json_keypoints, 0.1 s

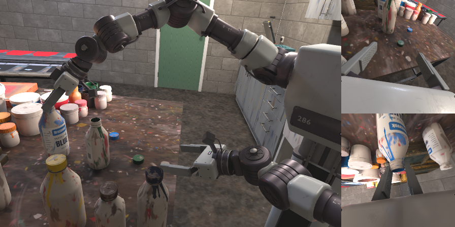R 682 -593 195, 60 -26 -76, 39 92 0, 31. L 431 -261 104, 30 -89 -34, -95 -32 0, 104. Camera 792 103 497, -60 -67 -44, -77 64 7
{"right": {"points": [610.3, -561.9, 286.5, 672.2, -616.0, 195.5, 692.1, -569.2, 195.4]}, "left": {"points": [394.1, -154.6, 144.1, 372.0, -281.6, 103.9, 489.3, -241.4, 103.6]}}

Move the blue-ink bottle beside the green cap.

{"right": {"points": [604.6, -529.4, 298.5, 677.0, -565.6, 208.0, 685.5, -529.0, 207.9]}, "left": {"points": [393.5, -153.8, 144.4, 371.4, -280.9, 104.2, 488.7, -240.6, 104.0]}}
